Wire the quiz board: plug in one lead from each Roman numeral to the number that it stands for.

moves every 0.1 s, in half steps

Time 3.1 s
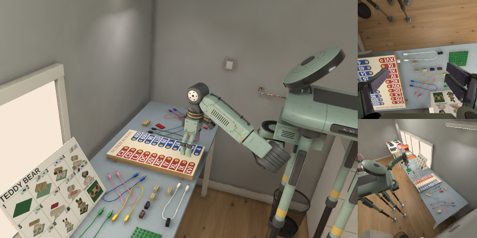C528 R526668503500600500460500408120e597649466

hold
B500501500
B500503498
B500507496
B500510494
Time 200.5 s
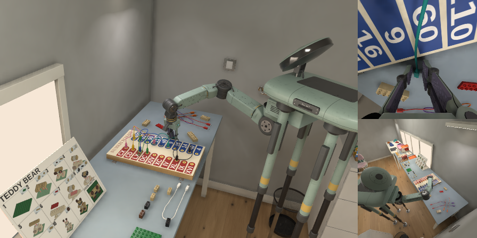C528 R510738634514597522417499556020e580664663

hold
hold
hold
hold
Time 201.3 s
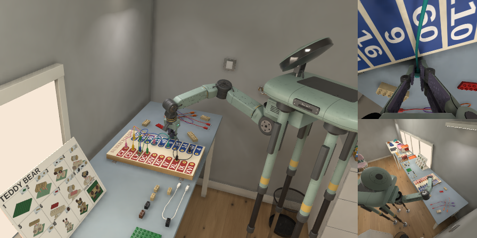C528 R510738634514597522417499556011e580664662

R500470500496500501500
R503448495489498505500
R505432488482496508500
R507420477476496512500
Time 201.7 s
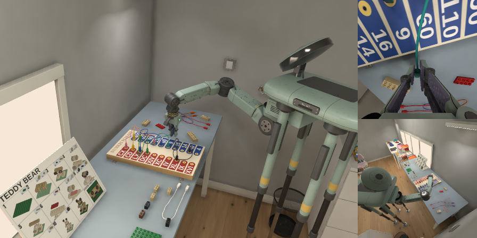C528 R510728633510598515417500555011e584660665

R511412463471496513500
R514408445469496516500
R517412434471496515500
R518422423471494513500
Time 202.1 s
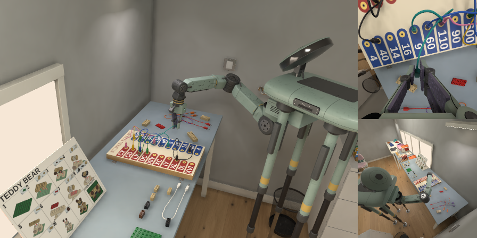C528 R513709623499600495415502552011e592656670

R521432412469494514500
R520452410469494514500
R520470410469494516500
R521488412469496516500
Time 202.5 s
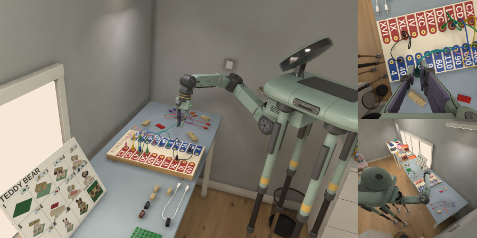C528 R517698604489596474412503548011e596657672

R522498409469496514500
R520504410469494514500
R519510412469494516500
R518524417469494516500
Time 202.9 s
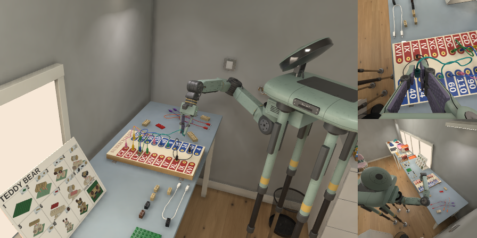C528 R521699585480586453410503544011e597665676

R517536426469494516500
R514554439469496516500
R512570452471496515500
R507576469471494515500
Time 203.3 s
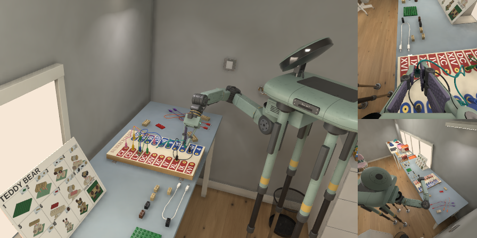C528 R524709572472571436409501541011e598681680

R505574482474494512500
R504558492483498507500
R501540497493500504500
R500522500
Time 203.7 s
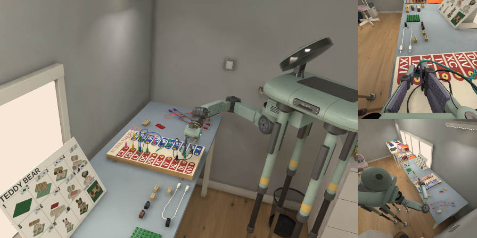C528 R525721569470560426408501538011e603697681

R500512500
hold
hold
hold
R500502500
